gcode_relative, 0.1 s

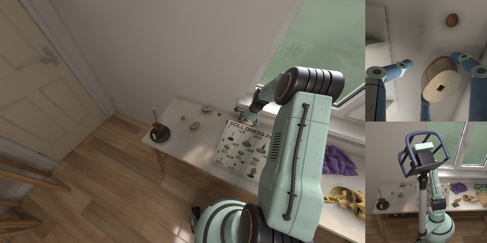R 506 -265 105, 0 0 -100, 55 -84 0, 84, tips 0 -36 147, 51 27 149, -50 26 149. Base. Camera 45 202 790, 61 -6 -79, -10 -99 0

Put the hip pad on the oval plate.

G91 G1 X-0.2 Y20.0 Z12.7 A-0.1 B-0.1 C0.3 S69.1
